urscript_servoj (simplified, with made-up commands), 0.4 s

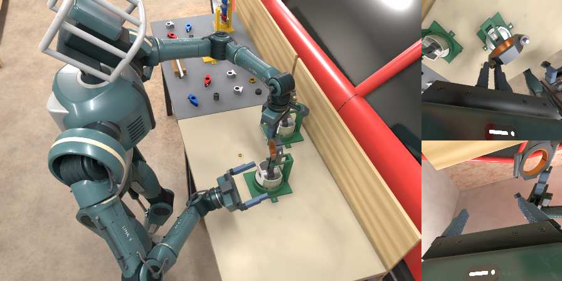R joints 33 37 -82 104 -85 -62 122, 487 -70 236, 88 30 37, -33 94 2, 110. L joints 83 26 -79 79 -97 96 20, 532 117 257, 0 -2 -100, -54 -84 2, 13. Torso joints 468. Base. Camera 392 -715 1170, -5 65 -76, 100 9 0
right: servoj([0.5794, 0.6439, -1.4241, 1.8136, -1.4915, -1.0762, 2.1313])
right: rq_move(0)
left: servoj([1.4478, 0.4479, -1.3738, 1.3864, -1.6935, 1.6802, 0.3499])
left: rq_move(225)
set_torso([0.468])
set_base([0.000, 0.000, 0.0000])

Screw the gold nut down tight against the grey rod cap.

left: servoj([1.4673, 0.4457, -1.4024, 1.3675, -1.6731, 1.6666, -0.5363])
left: rq_move(237)
set_base([0.000, 0.000, 0.0001])
